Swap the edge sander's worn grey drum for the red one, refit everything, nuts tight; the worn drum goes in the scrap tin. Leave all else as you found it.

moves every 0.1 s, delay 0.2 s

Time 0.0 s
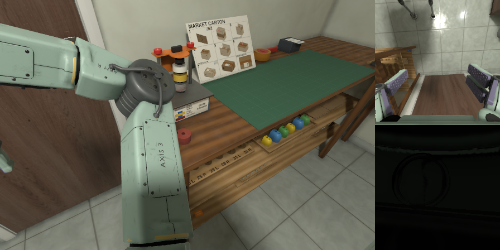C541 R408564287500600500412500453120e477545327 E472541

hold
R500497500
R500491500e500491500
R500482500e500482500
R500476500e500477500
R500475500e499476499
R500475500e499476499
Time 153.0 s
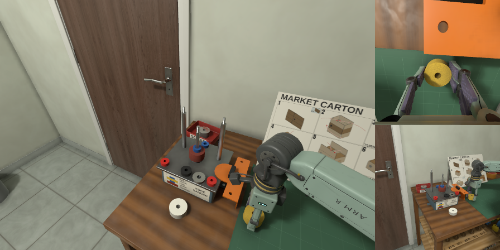C535 R545624318500600500540500592052e595567242 E522535

R483446515
R478448520
R473454525
R469457529
R467463532
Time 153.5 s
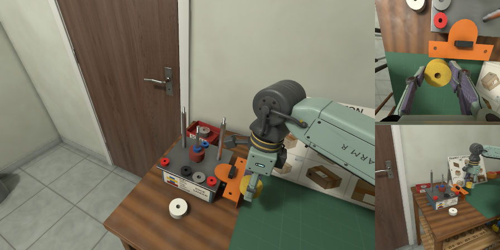C535 R538597324500600500539500592052e590551252 E522535

R464466535
R463471539e475490555
R465475541e474496555
R468481541
R470485538
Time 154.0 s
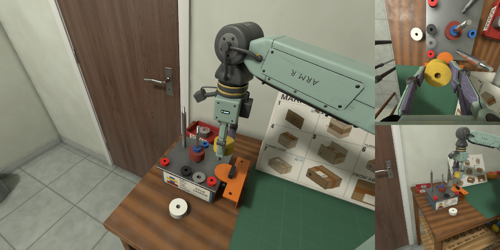C535 R520577342500600500539500592052e578539277 E522535

R477490530
R485495522
R493502512
R498506505
R500505501
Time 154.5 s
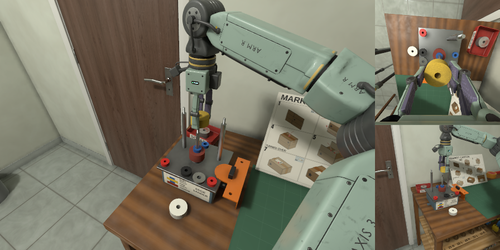C535 R506570359500600500540500592052e564535296 E522535

hold
hold
hold
R501506500
R501512500
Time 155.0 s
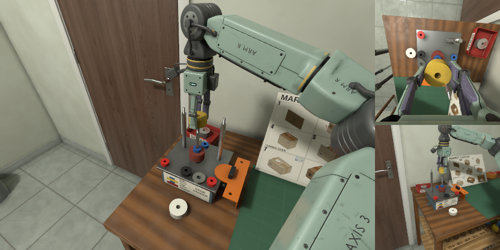C535 R505571361500600500540500592052e564536297 E522535

R500516500
R500517500
R500516500
R500513500
R500507500
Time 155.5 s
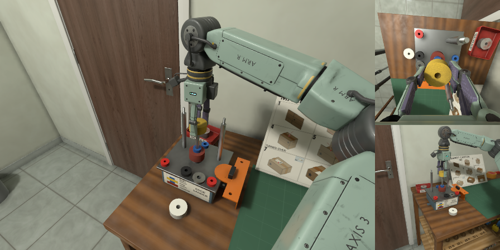C535 R505579361500600500540500592052e566539297 E522535

hold
hold
R500507500
R500516500
R500527500
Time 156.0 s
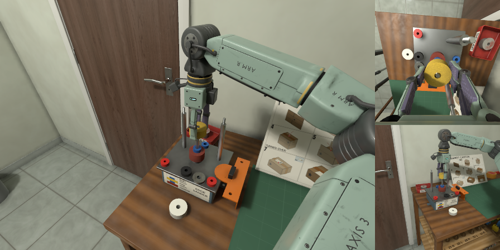C535 R505581361500600500540500592052e567540297 E522535

R500533500
R500527500
R500517499
R500508499
hold
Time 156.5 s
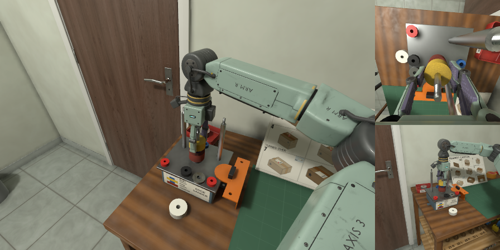C535 R505595361500600500540500592052e569546298 E522535

hold
R500500500500500500514
hold
hold
hold
hold
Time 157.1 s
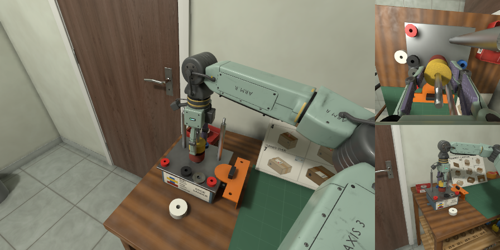C535 R505596360500600500540500592057e570547298 E522535

hold
R500497500500501500500
R500490500500502500500
R500478501500505500500
R500464501500509500500
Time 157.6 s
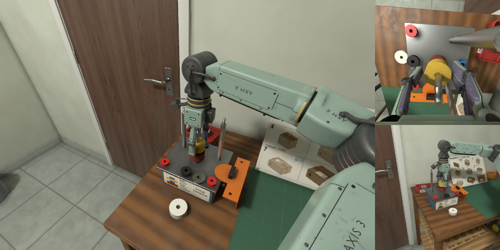C535 R505595360500600500540500591066e570546298 E522535

R501455503500514500476e489484501
R504452507500520500500e487488505
R507463513499526500500e486488505
R510480519500530500500
R513502524500533499500
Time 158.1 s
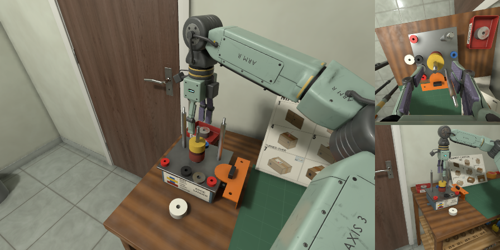C535 R507574363500600500562500578059e565539298 E522535

R515523528500535499500e499515513
R514542526500531500500e506526514
R510556519500522500500e510528510
R505555510501512500500
R502547504501505500500
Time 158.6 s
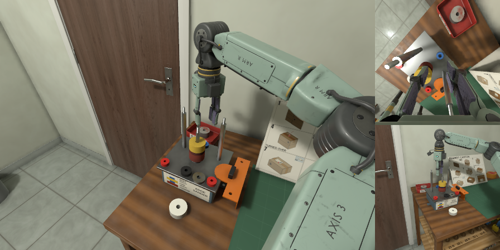C535 R513584375500600499595500531042e562542302 E522535

R501537501
R501524500
R500512499500500500500
R500504500
hold
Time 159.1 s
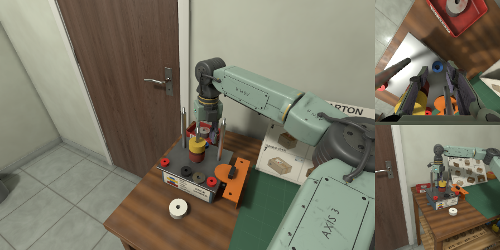C535 R514605377500600500597500524042e566552304 E522535

R500500500
hold
R500502500
R500507501
R500510501
R499511501
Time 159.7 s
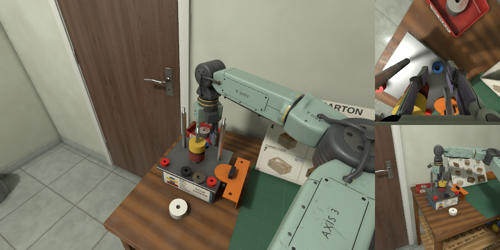C535 R514606377500600500597500524042e567552304 E522535

R499509500500500500481
hold
hold
hold
hold
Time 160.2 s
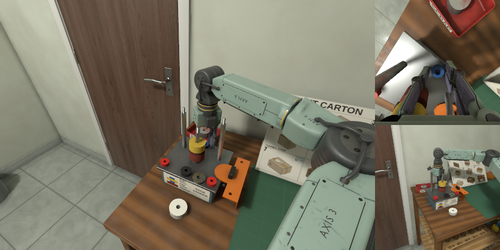C535 R514610377500600500597500524033e567554305 E522535

hold
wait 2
R500494500
R500487500
R500475500
R500463500
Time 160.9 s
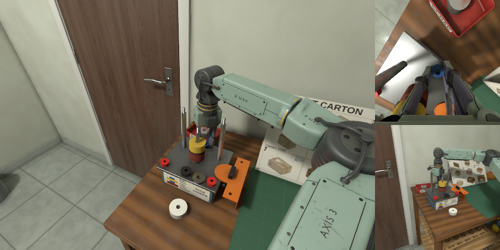C535 R514609377500600500597500524026e567554305 E522535

R500451500
R499445498
R496446492
R491453484
R487466474
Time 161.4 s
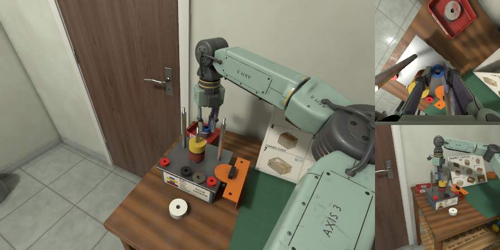C535 R514588377500600500597500524026e563545304 E522535

R484478468
R485490470
R488499477e507503494
R493505487e507512502
R498507495e505513505
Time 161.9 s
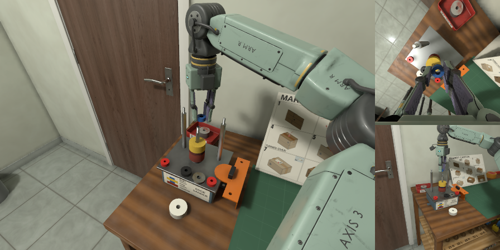C535 R507571364500600500597500524026e563535297 E522535

R500505499e503508503
R499502500
hold
hold
R500504501
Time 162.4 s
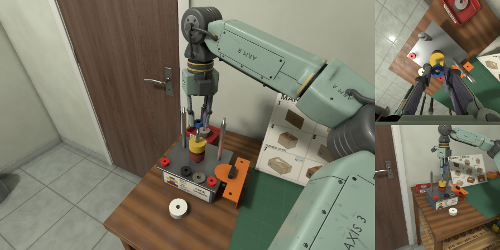C535 R506573361500600500597500524026e565539298 E522535

R500509501
R500513501
R500514500
R500513500
R500511500
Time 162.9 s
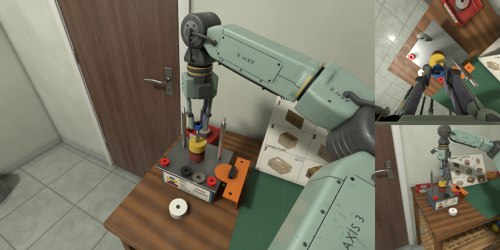C535 R505576361500600500597500524026e565541299 E522535

R500506500
R500502500
hold
hold
R500504500
R500509500
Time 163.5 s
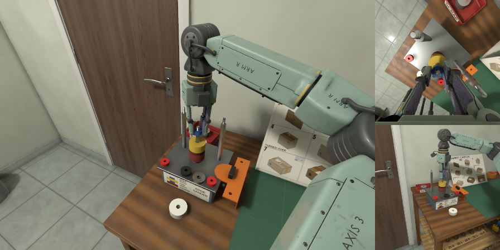C535 R505581361500600500597500524026e567543299 E522535

R500516500
R500519500
R500517500
R500511500
hold
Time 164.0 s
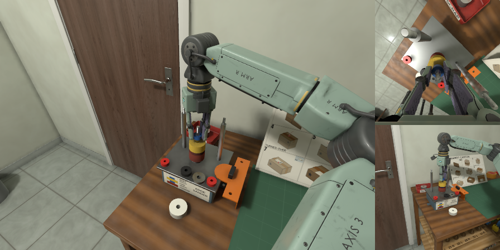C535 R505587361500600500597500524026e568545299 E522535

R500501500
hold
hold
R500500500500500500514
hold
hold
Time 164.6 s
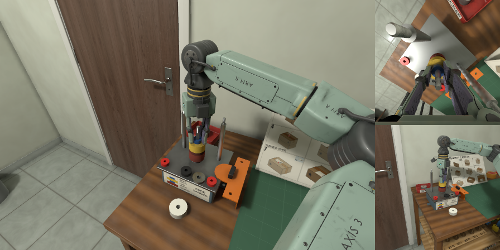C535 R505590361500600500597500524026e569546299 E522535

hold
hold
hold
R500497500500501500530
R500491499500503500500
R498487495500506500500
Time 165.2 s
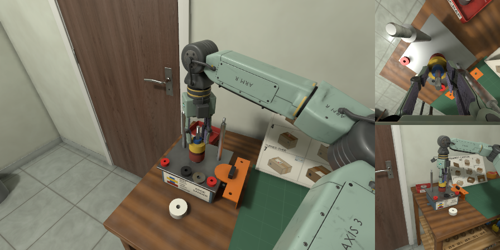C535 R505590361500600500597500524040e569546299 E522535

R495486488500508500500
R491492479500509500500
R486504469500508500500
R483515461500508500500e510503489
R481523455500510500500e512515495
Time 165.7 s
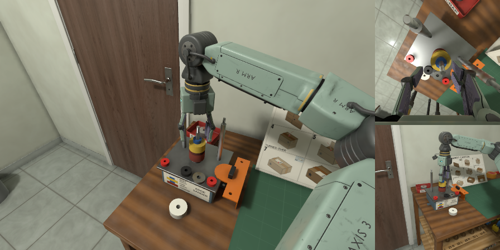C535 R503584356500600500599500513070e568542296 E522535

R481531455500511500500e512516496
R483539460499512500500e508509496
R486546467499513501500e507511498
R489551475499513501500e508528508
R493549484499511501500e506531511
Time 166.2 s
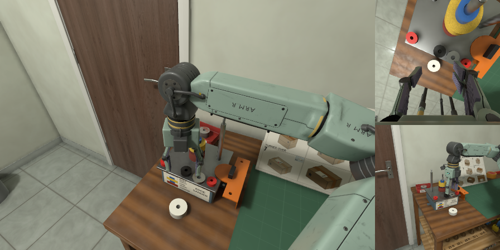C535 R494598334501600501600499494070e574546292 E522535

R496542493500509500500e504522508
R499531497500506500500e501512504
R500520499
R500511500
hold
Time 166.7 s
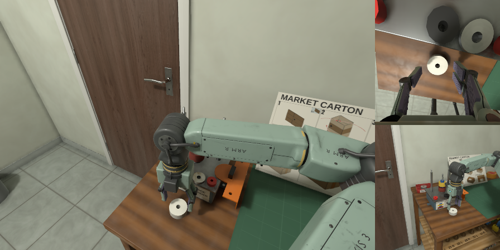C535 R491621326500600500597500476070e576557296 E522535

hold
hold
R500506500
R500513500
R500516500
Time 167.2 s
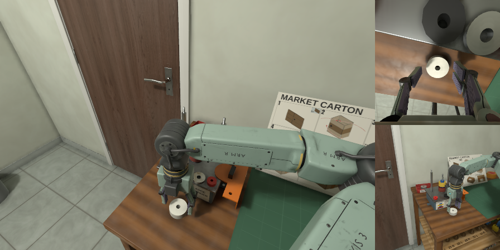C535 R491624326500600500597500475070e576558296 E522535

R500515500500500500479
R500509500
hold
hold
hold
